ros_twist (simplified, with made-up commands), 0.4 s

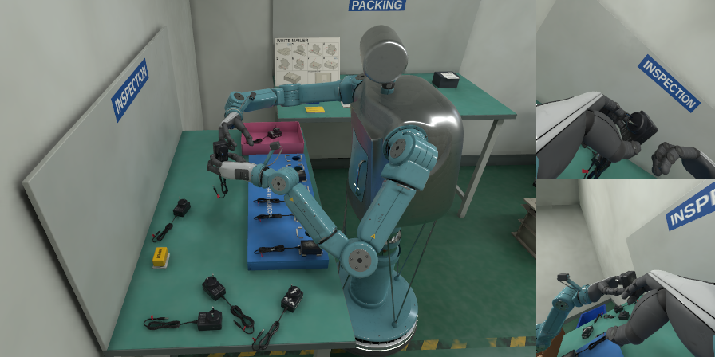R 537 16 271, -49 76 -43, 74 62 24, 56, tips 15 11 124, 21 82 126, 4 82 125. L 593 104 275, 41 -90 -11, -91 -41 -4, 33, tips 15 -23 124, 21 -71 125, 5 -72 125. Base. Camera 489 1033 838, -3 -82 -57, -100 4 0

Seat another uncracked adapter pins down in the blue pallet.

right_twist: {linear: {x: 0.134, y: 0.028, z: 0.115}, angular: {x: 0.51, y: 0.68, z: -0.48}}
right_gripper: {position: 0.057}
right_thumb: {thumb_x: 0.000, thumb_y: 0.000, thumb_z: 0.000}
right_index: {index_x: 0.000, index_y: 0.000, index_z: 0.000}
right_middle: {middle_x: 0.000, middle_y: 0.000, middle_z: 0.000}
left_twist: {linear: {x: -0.020, y: -0.045, z: 0.042}, angular: {x: -0.29, y: -0.22, z: -0.09}}
left_gripper: {position: 0.019}
left_thumb: {thumb_x: 0.003, thumb_y: 0.000, thumb_z: 0.000}
left_index: {index_x: 0.000, index_y: 0.000, index_z: 0.000}
left_middle: {middle_x: 0.000, middle_y: 0.000, middle_z: 0.000}
cmd_vel: {linear: {x: 0.000, y: 0.000}, angular: {z: 0.000}}
